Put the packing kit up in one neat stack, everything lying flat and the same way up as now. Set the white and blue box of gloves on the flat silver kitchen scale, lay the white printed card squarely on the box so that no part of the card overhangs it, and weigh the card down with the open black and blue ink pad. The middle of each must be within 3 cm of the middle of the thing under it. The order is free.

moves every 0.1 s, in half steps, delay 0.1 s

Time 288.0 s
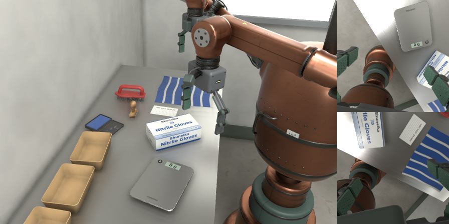C534 R529630549500600500442500582138e554598624 L529630435500600500442500582138e609577397

hold
L506502495
L516508491
L533516477500496500500
R502498499 L555528463
L575536450500494500500
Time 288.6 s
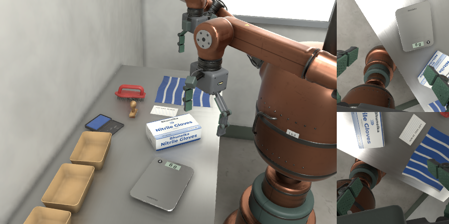C534 R529630549500600500442500582138e554598625 L531631434500600500442500581138e611578394

L587542443500492500500
L589544442502492499500e582508432
L583542444502492499500e581512438
L570536454502494499500e569510452
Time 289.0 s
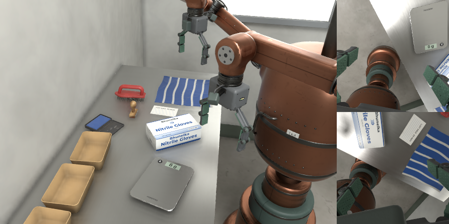C534 R529630549500600500442500582138e554598625 L545638425499600500438500579138e624580382

L558530461
L542520473499496498500
L528514481
L517508489
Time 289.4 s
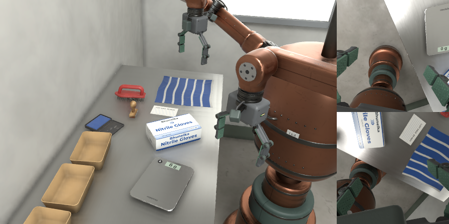C534 R529630549500600500442500582138e554598625 L556644417499600500436499577138e635581374

hold
hold
hold
hold
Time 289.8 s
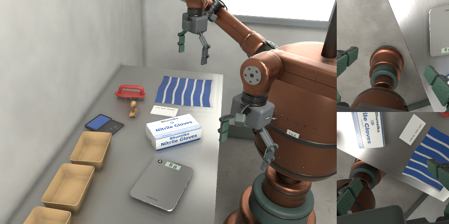C534 R529630549500600500442500582138e554598624 L558645416500600500435500576138e637582373

hold
hold
R500500500
R498502501500502500500
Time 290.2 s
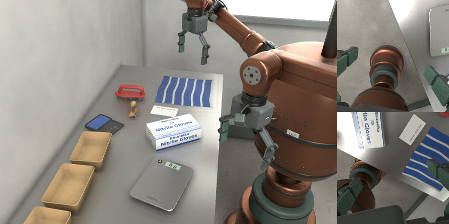C534 R529630549500600500442500582138e554598624 L558645416500600500435500576138e637582373

R497504502
R498504504498504501500
R496506505498504501500
R495506504498506501500e501508504
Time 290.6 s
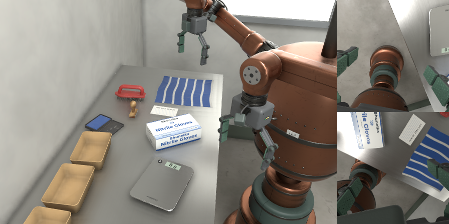C534 R528630549500600500443500582138e555598625 L558645416500600500435500576138e637582373

R492508503498506501500e498512504
R491510504497508500500e498514504
R489512506497508500500e499516506
R489514506497508500500e499518506
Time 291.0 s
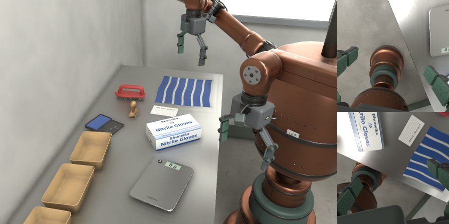C534 R527632550499600499447501585138e555600626 L558645416500600500435500576138e637582373

R489514506497508500500e498518504
R488516504497510500500e498518504
R487518503497510500500e495520504
R486520501497510500500e494524505
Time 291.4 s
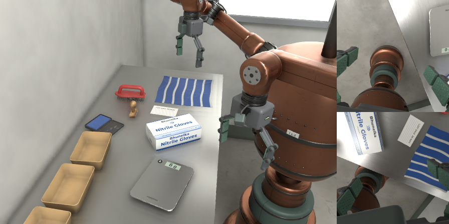C534 R525634551500600497451503587138e555603627 L558645416500600500435500576138e637582373

R487522500497508500500e492524503
R486522498496508498500e491526502
R485524494496508498500e488530501
R484526492496510498500e486528498
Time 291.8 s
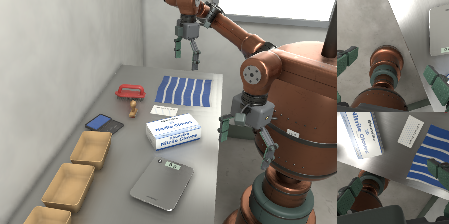C534 R522638551500600495456505590138e553607627 L558645416500600500435500576138e637582373

R484526489496508498500e485528497
R485528487496508498500e484528495
R484528482495506496500e480532493
R483528478495506496500e477530490
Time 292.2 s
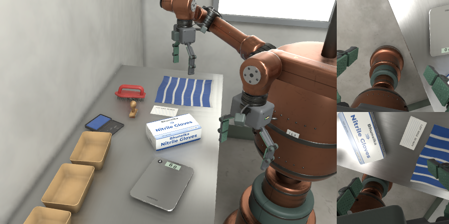C534 R520643549501600493461507592138e551612627 L558645416500600500435500576138e637582373

R485528474e475528487
R487528473498504497500e472526483
R488526469e468530482
R487526467498502497500e469526479
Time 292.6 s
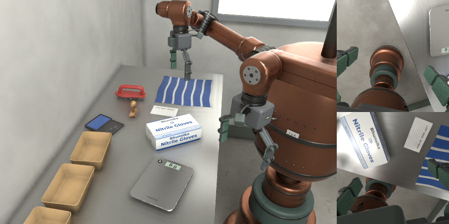C534 R517648545503599490464510593138e546617624 L558645416500600500435500576138e637582373

R489524463e466526476
R490524460e467520473
R491520459499500498500e465520471
R491520459e468514472
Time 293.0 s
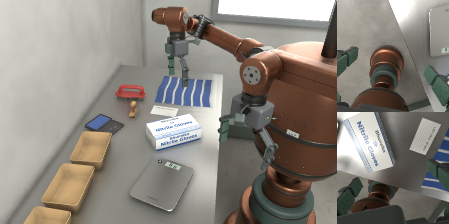C534 R514653539505599490465511593138e541621620 L558645416500600500435500576138e637582373

R493518458e467512467
R493516458501498502500e468506469
R496514458503498500500e468500464
R497512460503496500500e470500467
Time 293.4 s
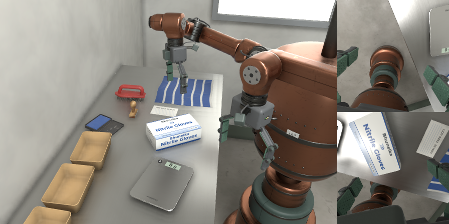C534 R513656531506599490465511593138e535623615 L558645416500600500435500576138e637582373

R498510461503496500500e474492469
R498508464502498503500e477490470
R497506467504498505500e477488470 Le500498500
R498504468504498505500e478488469
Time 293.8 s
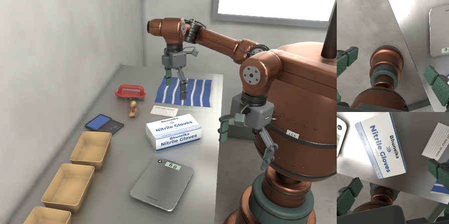C534 R512658525505600493463509592138e529622608 L558645416500600500435500576138e637582373

R497504470504496502500e480486470
R499504473504498502500e483486475
R499504476504498502500e486484478
R499502478504498505500e487488480
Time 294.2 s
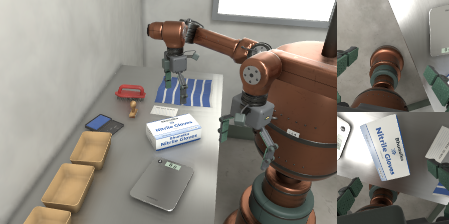C534 R512659519504600496461505592138e525620603 L558645416500600500435500576138e637581373

R498498481504498505500e488488481
R501498484e491490484
R500500487502498503500e494486489
R500500490e496488488
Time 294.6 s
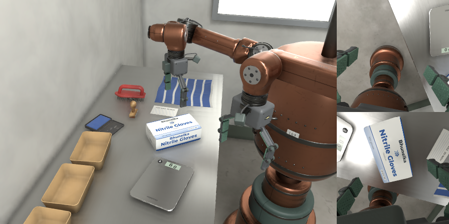C534 R511660516501600499460502592138e523618599 L558645416500600500435500576138e637582373

R500500493e497490490
R501498494501500502500e497494492
hold
hold
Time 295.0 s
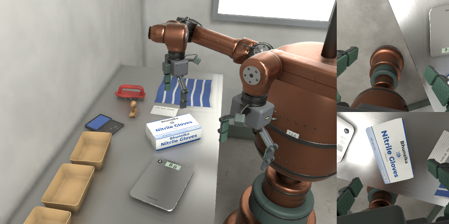C534 R511660514500600500459500591138e522616598 L558645416500600500435500576138e637582373

hold
hold
R503514500
R502532499
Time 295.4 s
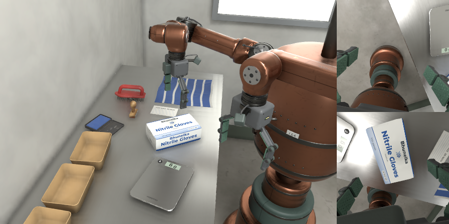C534 R511660514500600500460500591138e522616597 L558645416500600500435500576138e637582373

R500562500
R500582500
R501588502
R503580500
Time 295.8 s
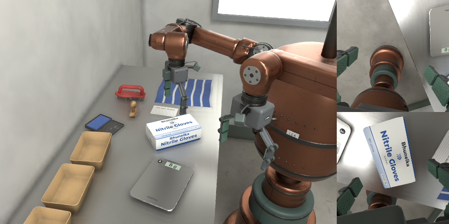C534 R511669514500600500460500591138e522619598 L558645416500600500435500576138e637582373

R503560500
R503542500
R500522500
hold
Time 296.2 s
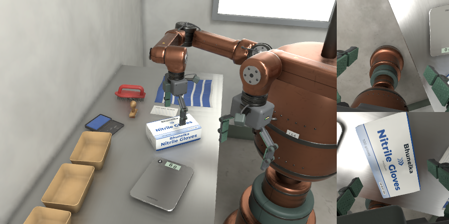C534 R512681514500600500460500591138e523623600 L558645416500600500435500576138e637582373

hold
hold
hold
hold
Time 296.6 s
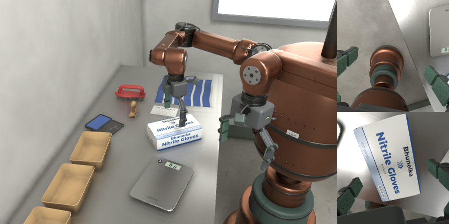C534 R511682514500600500460500591138e523623600 L558645416500600500435500576138e637582373

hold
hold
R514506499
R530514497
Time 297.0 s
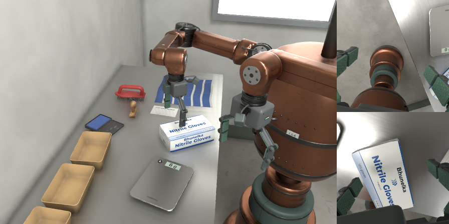C534 R511682514500600500460500591138e523623600 L558645416500600500435500576138e637582373

R555530493
R573544490
R565562493
R545570496
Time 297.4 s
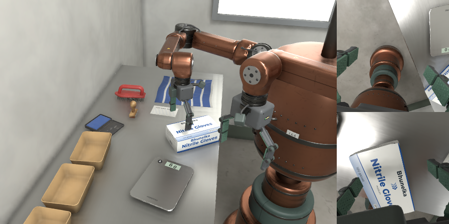C534 R519686513500600500460500591138e523625600 L558645416500600500435500576138e637582373

R522568499
R509558498
R502556509
R499558516508500501478
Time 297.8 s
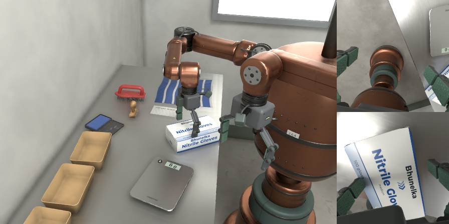C534 R525695510501600496460504591138e523629600 L558645416500600500435500576138e637582373

R496554521
hold
hold
R499522506
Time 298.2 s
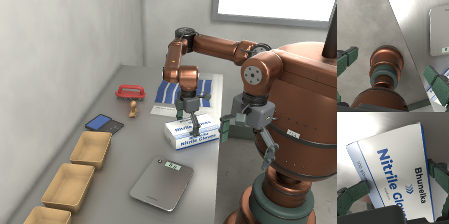C534 R525700512502600497460504592128e523631601 L558645416500600500436500576138e637582373

hold
hold
hold
hold
